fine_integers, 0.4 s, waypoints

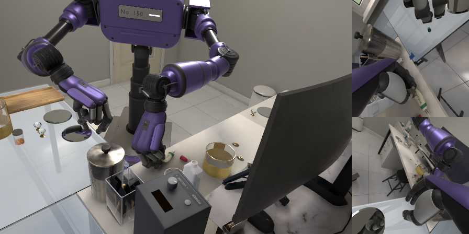R 851 -93 111, 13 3 -99, 1 100 3, 36, tips 26 51 218, 41 113 219, 11 113 219, -17 70 116, -37 68 104. L 922 215 35, -19 45 -87, -74 52 42, 2, tips 25 -67 217, 41 -95 219, 10 -97 220, -18 -75 98, -39 -73 89. Camera 1797 235 806, -85 3 -53, -4 99 11
85066,-9287,11067,207,30072,491,3596,2629,5104,21764,4143,11326,21920,1110,11313,21904,-1748,7027,11571,-3742,6821,10424,92232,21487,3510,-13157,27101,7791,241,2519,-6728,21690,4125,-9523,21921,1026,-9656,21973,-1765,-7528,9783,-3944,-7344,8934

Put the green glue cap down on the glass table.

80259,-10866,15499,23,29059,1207,3593,2635,5116,21764,4142,11333,21918,1108,11375,21910,-1757,7022,11578,-3689,6829,10431,92244,21516,3452,-13158,27089,7704,2241,2611,-5751,21687,4120,-10598,21908,1028,-10687,21958,-1664,-6934,10478,-3911,-7249,9511
